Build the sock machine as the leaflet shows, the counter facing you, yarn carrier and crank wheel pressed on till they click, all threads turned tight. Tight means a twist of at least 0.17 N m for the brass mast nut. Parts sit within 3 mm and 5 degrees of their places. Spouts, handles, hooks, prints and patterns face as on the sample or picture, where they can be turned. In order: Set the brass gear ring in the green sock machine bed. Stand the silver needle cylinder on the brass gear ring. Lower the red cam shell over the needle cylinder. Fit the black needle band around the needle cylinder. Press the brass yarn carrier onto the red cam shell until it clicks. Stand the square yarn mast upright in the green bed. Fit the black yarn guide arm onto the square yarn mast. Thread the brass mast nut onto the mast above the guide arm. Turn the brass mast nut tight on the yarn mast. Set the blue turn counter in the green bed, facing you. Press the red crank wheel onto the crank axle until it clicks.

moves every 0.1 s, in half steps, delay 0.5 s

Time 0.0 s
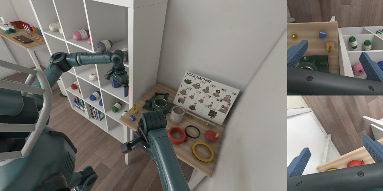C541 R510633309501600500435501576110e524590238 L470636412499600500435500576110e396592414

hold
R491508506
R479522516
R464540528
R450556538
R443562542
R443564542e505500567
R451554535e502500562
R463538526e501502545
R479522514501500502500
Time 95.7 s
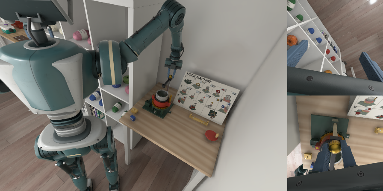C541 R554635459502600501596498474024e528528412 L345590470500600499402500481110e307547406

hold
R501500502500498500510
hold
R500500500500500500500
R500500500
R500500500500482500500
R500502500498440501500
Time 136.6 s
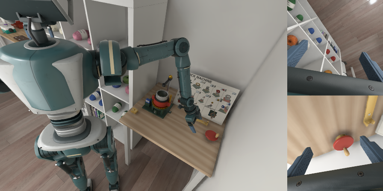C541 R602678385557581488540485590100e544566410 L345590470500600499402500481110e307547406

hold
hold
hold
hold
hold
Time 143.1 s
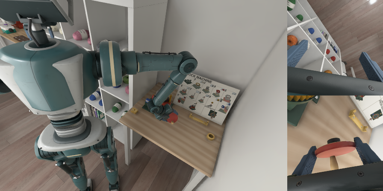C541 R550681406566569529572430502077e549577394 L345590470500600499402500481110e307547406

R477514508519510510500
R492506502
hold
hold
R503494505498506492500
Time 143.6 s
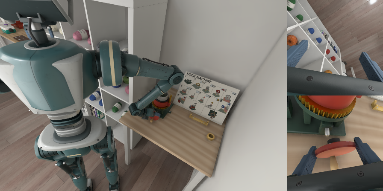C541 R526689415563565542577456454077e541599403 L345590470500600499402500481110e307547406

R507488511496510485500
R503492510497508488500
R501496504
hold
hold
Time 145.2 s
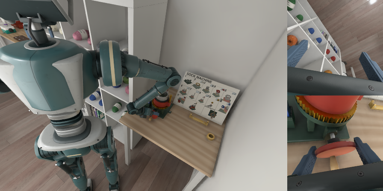C541 R528689419568561540572454448077e540600405 L345590470500600499402500481110e307547406

R506498509
R510500514
R511500518
R513498519
R516498523
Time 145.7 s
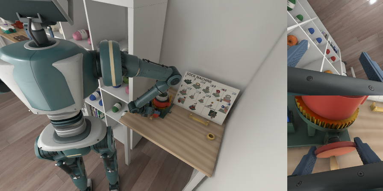C541 R529689421568562539572454448077e541599405 L345590470500600499402500481110e307547406

R519498526
R523498531
R524498535
R527498539
R529498542
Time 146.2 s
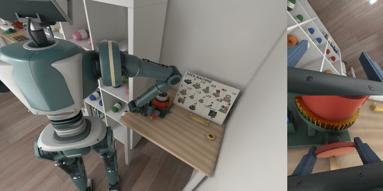C541 R529689421568563538572453449077e541598405 L344590470500600500402500481110e307547406

R503502503500500500500
hold
R501502504
hold
hold
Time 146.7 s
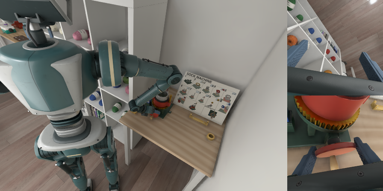C541 R529689421567565536572453449077e541597404 L344590469500600500402500481110e307547406

hold
R501502504
R501502502500500500510
hold
hold
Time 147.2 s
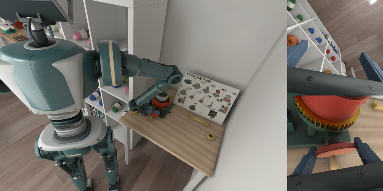C541 R529689421567565536572453449077e542597405 L345590470500600499402500481110e307547406

hold
R498498499
R486488493
R474476486
R466470474
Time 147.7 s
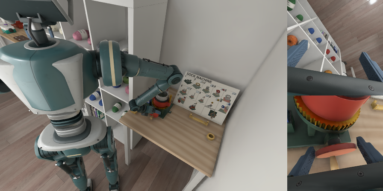C541 R529689421567565536572453449087e541597404 L345590470500600499402500481110e307547406

R460468459
R451468438
R448470427
R463480446
R482490472
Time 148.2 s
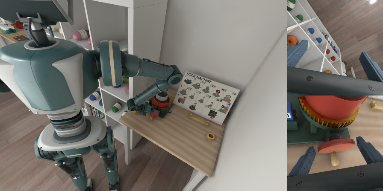C541 R524685418567565536572453449087e541598404 L345590470500600499402500481110e307547406

R493496487
R493498489
R493496487
R493496487e499510488
R488498487e502514475
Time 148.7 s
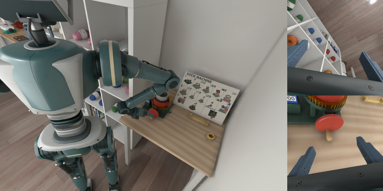C541 R514678404567565536572453449087e539605403 L345590470500600499402500481110e307547406

R481502484499498502500e505518449
R481502484e511516425
R496496486500500500500e515506414
R505492488501502498500e511500429
R501492489e503502456
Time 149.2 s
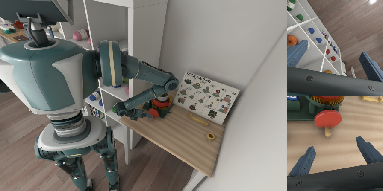C541 R511677401567565536572453449087e538608400 L345590470500600499402500481110e307547406

R495494489e498504469
R490496484e496508460
R482492472e492512430
R484490469e489510426
R491494482e493504458
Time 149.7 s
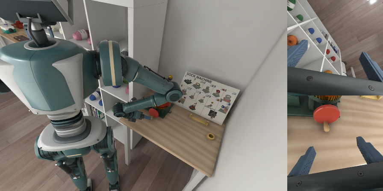C541 R509676398567565536573453449087e540610382 L345590470500600499402500481110e307547406

hold
R501500502
hold
hold
hold
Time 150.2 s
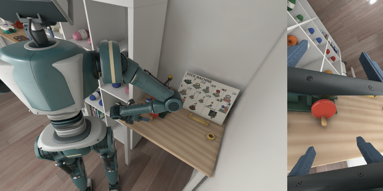C541 R506674392567565536573453449087e539612368 L345590470500600499402500481110e307547406

hold
hold
hold
hold
hold
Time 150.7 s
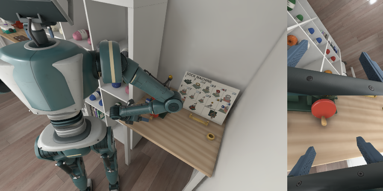C541 R506674392567565537573454449087e539612369 L345590470500600499402500481110e307547406

hold
hold
hold
hold
hold
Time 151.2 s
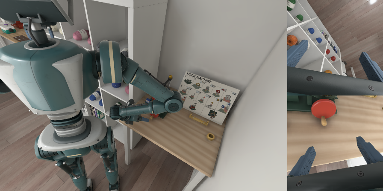C541 R506674392567565537573454449087e539612369 L345590470500600499402500481110e307547406

done
